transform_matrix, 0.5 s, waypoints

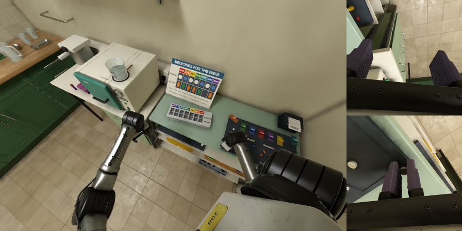R 129 -450 919, 0 0 -100, 12 99 0, 12. L 512 -76 1076, 0 0 -100, 0 100 0, 94. Base. Camera 209 -45 1714, 37 -34 -87, -67 -74 0
right matrix: -0.993 0.121 -0.004 0.129 0.121 0.993 0.002 -0.450 0.005 0.001 -1.000 0.919; gripper: 0.012
left matrix: -1.000 0.000 0.000 0.512 0.000 1.000 0.000 -0.076 0.000 0.000 -1.000 1.076; gripper: 0.094
base: 0.000 0.000 0.000

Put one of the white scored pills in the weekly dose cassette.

right matrix: -0.993 0.122 -0.005 0.224 0.122 0.993 0.002 -0.462 0.005 0.001 -1.000 0.957; gripper: 0.008
left matrix: -1.000 0.000 0.000 0.512 0.000 1.000 0.000 -0.076 0.000 0.000 -1.000 1.077
